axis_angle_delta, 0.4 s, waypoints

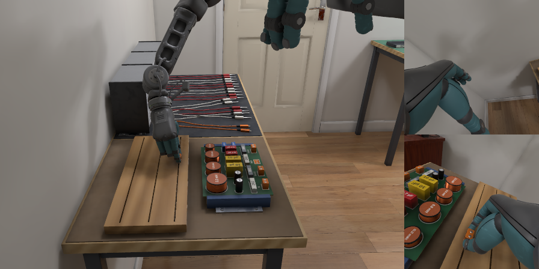R 421 -256 40, -22 11 -97, 42 91 0, 9, tips 15 29 124, 15 63 126, 6 44 74, -10 41 66. L 449 242 459, 0 0 -100, -100 0 0, 96, tips 15 12 123, 21 -106 124, 4 -106 125, -13 -107 122. Base. Camera 702 497 514, -38 -81 -45, -90 43 -1

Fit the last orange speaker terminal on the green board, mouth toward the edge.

right position: 0.0 0.0 0.3; rotation: -0.44 0.87 -0.23 0.7; gripper: 0.0; thumb: 0.1 1.3 -0.4; index: 0.2 -1.4 -0.5; middle: 0.0 0.0 -0.2; ring: 0.0 0.0 -0.2
base: 0.0 0.0 0.0
